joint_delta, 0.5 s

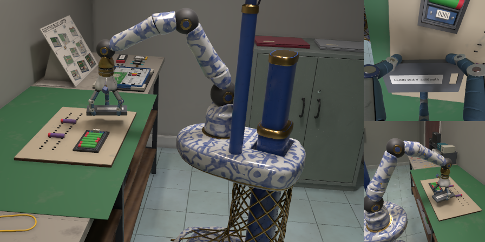R joints -41 25 -15 94 7 61 21, 474 237 78, 1 0 -100, 100 6 1, 98, tips 0 -57 147, 49 26 147, -52 28 147. Torso joints 503. Base. Camera -513 1597 712, 40 -84 -37, -89 -45 5

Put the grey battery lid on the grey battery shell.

R395544443437539531921488t500499500i496502500m508498500 B500500500
